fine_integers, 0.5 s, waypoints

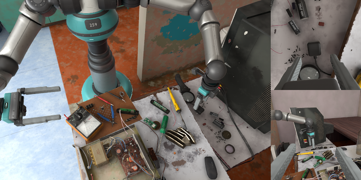R 458 -145 1021, 4 100 -7, 99 -5 -13, 80. L 430 416 753, 5 3 -100, 46 -89 -1, 58. Camera 780 19 1535, -52 13 -84, 22 98 1
45761,-14456,102053,-13508,-11355,-11058,8000,43006,41643,75260,-30299,-7426,-950,5788

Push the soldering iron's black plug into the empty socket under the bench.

45747,-14439,101977,-13504,-11355,-11056,8000,44227,42630,69771,-30246,-7687,-513,5788
